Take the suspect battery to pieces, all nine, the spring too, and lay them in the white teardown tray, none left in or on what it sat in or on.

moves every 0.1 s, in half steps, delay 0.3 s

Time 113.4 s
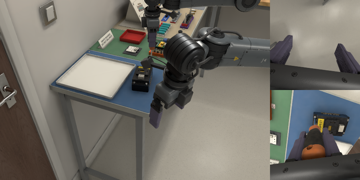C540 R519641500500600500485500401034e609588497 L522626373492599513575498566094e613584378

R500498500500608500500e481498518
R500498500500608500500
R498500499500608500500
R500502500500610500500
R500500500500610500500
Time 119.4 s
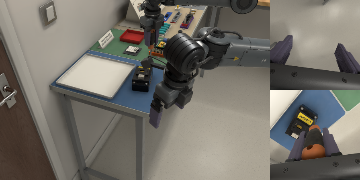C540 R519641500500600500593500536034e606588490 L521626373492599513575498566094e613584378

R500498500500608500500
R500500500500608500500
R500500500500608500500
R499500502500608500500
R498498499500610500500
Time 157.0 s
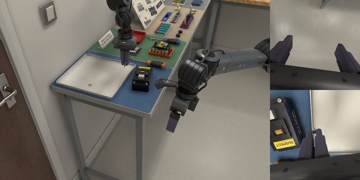C540 R484666494495599485404499528008e503572572 L535661401488599509548498588094e619619437

R409518453477512508500
R418528459480510507500
R434538466484508506500
R461546479491506505500
R488546493497502503500
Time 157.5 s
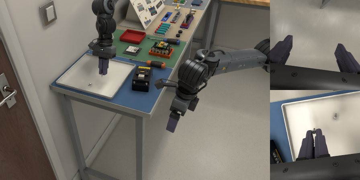C540 R459672481487593466407500538008e503577564 L535661401488599509548498588094e619619437

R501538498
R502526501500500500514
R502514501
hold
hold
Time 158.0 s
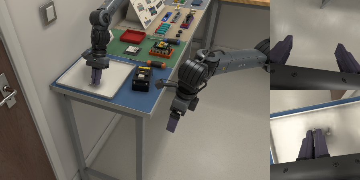C540 R454683479484591463408500540008e504582557 L535661401488599509548498588094e619619437

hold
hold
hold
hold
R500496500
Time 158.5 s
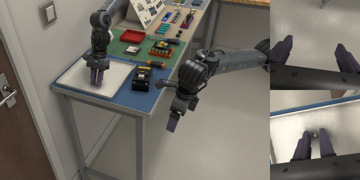C540 R454683479484591463408500540022e504582557 L535661401488599509548498588094e619619437

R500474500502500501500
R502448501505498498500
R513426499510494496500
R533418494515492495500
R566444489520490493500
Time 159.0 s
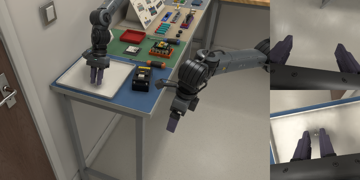C540 R455675479485593465408500539022e503579559 L535661401488599509548498588094e619619437

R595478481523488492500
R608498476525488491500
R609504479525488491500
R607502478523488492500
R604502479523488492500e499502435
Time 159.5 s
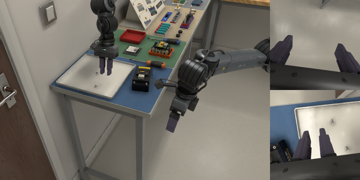C540 R474665475493598481405499530022e500574555 L535661401488599509548498588094e619619437

R585502484520490493500e496490438
R557502489515494495500e495484450
R528502496e496490472
R510500498
hold
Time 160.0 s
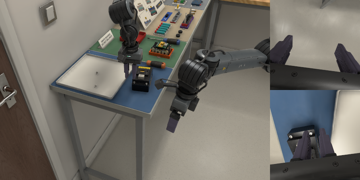C540 R498665470499600499402500521022e500574540 L535661401488599509548498588094e619619437

hold
hold
hold
R499522502e500500494
R499542502e502500490
R499542502e505506489
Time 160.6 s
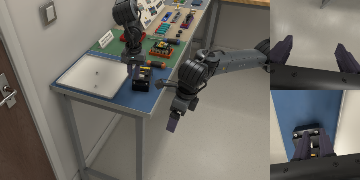C540 R499665470500600500402500521022e499573539 L535661401488599509548498588094e619619437

R500536500
R500522500
R499506502500502500500
hold
R500500500500500500478
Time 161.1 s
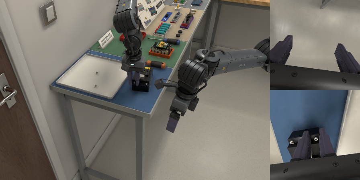C540 R499675470500600500402500521022e500575537 L535661401488599509548498588094e619619437

hold
hold
hold
hold
hold
R500496500
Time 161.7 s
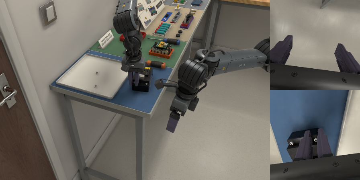C540 R499675470500600500402500521008e501575537 L535661401488599509548498588094e619619437

R500484500
R498470499
R498466499
R500470500
R502484501
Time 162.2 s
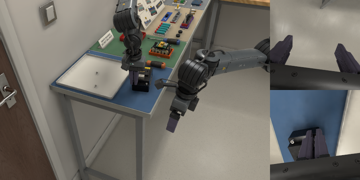C540 R498670470500600500402500521008e500574538 L535661401488599509548498588094e619619437

R500494500
hold
hold
R482486501497500501500
R464476504492502503500
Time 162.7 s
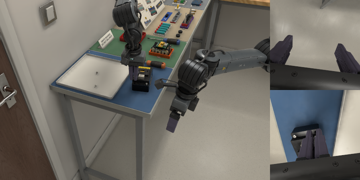C540 R499667470500600500402500521008e499572538 L535661401488599509548498588094e619619437

R448486504481506505500
R443502502471508507500
R440510503467510510500
R441512501465510511500
R441512501465510511500
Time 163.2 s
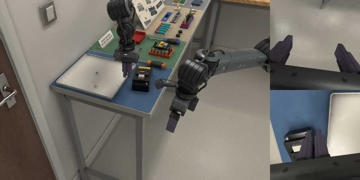C540 R486665471495599484403499526008e498570548 L535661401488599509548498588094e619619437

R440510503465510511500
R439510500465508511500
R440512503467510512500
R442522504467510512500
R446532503469508511500
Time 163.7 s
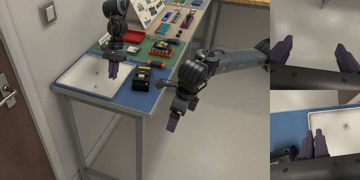C540 R472668471484589457406499534008e501572566 L535661401488599509548498588094e619619437

R467542501480506507500
R487548499
R498542499497500501500
R501528498499500502514
R502514501
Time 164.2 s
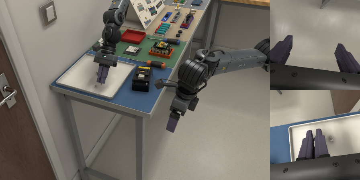C540 R461677472475577441408500540008e506580568 L535661401488599509548498588094e619619437

hold
R500502500
hold
hold
hold
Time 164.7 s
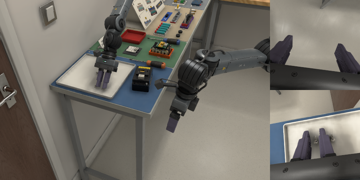C540 R461681472474576441408500540022e507582567 L535661401488599509548498588094e619619437

hold
R500496500
R502476501503498499500
R502454501508498497500
R510434502516496494500
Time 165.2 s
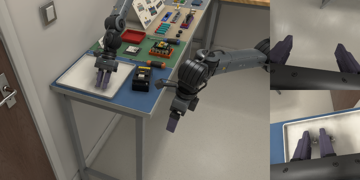C540 R461680472474577441408500540022e507582567 L535661401488599509548498588094e619619437

R526426500523494492500
R556446495527492492500
R584478492530490491500
R598498489533490490500
R601504488533492488500e484498435
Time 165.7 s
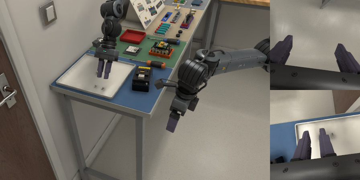C540 R470664472482588455406498535022e502572569 L535661401488599509548498588094e619619437

R601504488533492488500
R602504491533490490500
R602504491533490490500
R598504489533492490500
R577502491525494491500e503498415
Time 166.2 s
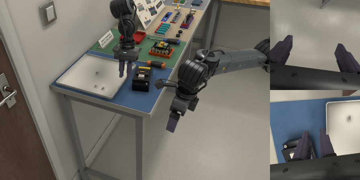C540 R497665469494598483403498526022e499572553 L535661401488599509548498588094e619619437

R554502495518496493500e500486437
R526500500510498496500e500490463
R509500499
hold
hold
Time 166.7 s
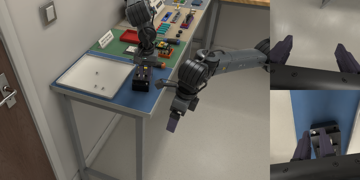C540 R512665467500600500402500522022e499571535 L535661401488599509548498588094e619619437

hold
hold
hold
R501502498
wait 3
R500520500
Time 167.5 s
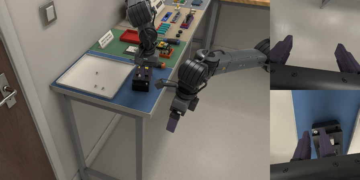C540 R512666467500600500402500522022e499571534 L535661401488599509548498588094e619619437

R500540500
R501544503500498500500
R500534500
R500520500
hold
hold
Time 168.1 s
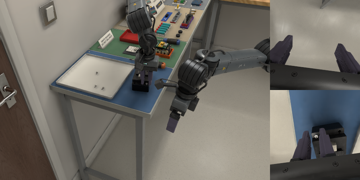C540 R512673467500600500402500521022e501575533 L535661401488599509548498588094e619619437

R500500500500500500478
R500500500
hold
hold
hold
hold
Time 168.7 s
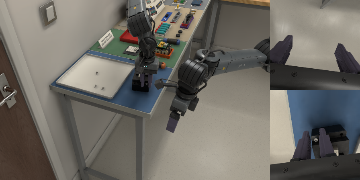C540 R512675467500600500402500521021e501576533 L535661401488599509548498588094e619619437

R500496500
R500484500
R500470500
R500466500
R500472500
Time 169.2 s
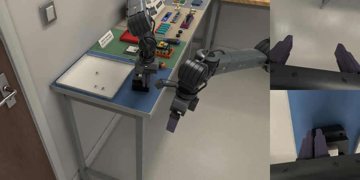C540 R513673467500600500402500521008e501575533 L535661401488599509548498588094e619619437

R498484499
R500494500
hold
hold
R480486502497502501500
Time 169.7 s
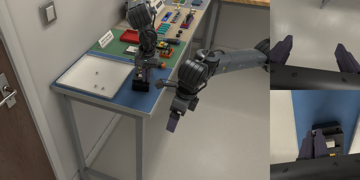C540 R512667467500600500402500521008e500572534 L535661401488599509548498588094e619619437

R460474503492502503500
R443484502482506506500
R435502501473508508500
R432512502466508509500
R430512501465510511500
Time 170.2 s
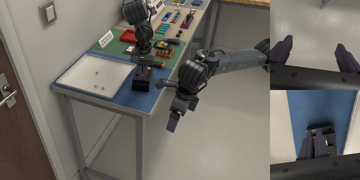C540 R505664467498600493403499523008e498570540 L535661401488599509548498588094e619619437

R430510501465510511500
R431510499465510511500
R430512501465510511500
R430512501465510511500
R432520502465510511500
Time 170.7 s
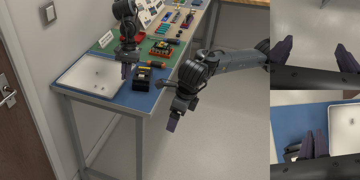C540 R486667467486592463405499532008e500571561 L535661401488599509548498588094e619619437

R438530502469508511500
R462542503482504507500
R487548501492502503500
R499542497
R503530499499500502514
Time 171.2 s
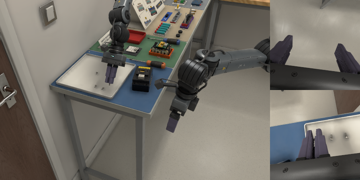C540 R469674468475578442408500539008e504577569 L535661401488599509548498588094e619619437

R500514500
hold
hold
hold
hold
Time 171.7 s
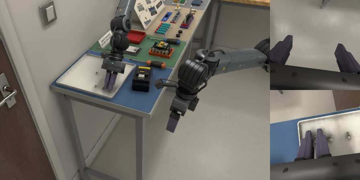C540 R469681468474576441408500540022e506581566 L535661401488599509548498588094e619619437

R500496500
R500476500
R502452501500498500500
R512430507500494500500
R529420512500492500540
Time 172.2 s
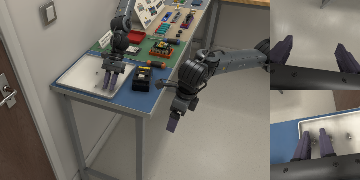C540 R469678468474576441408500540022e505580567 L535661401488599509548498588094e619619437

R558446527501490498540e500458552
R584478538501488498540
R595496542498488499540
R597502543498488499540
R597502543500488500538
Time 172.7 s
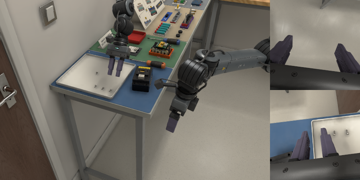C540 R484663475480577439405500531048e505570580 L535661401488599509548498588094e619619437

R591502541500488500500
R574502531500492500500
R550502521500494500500
R524500510
hold
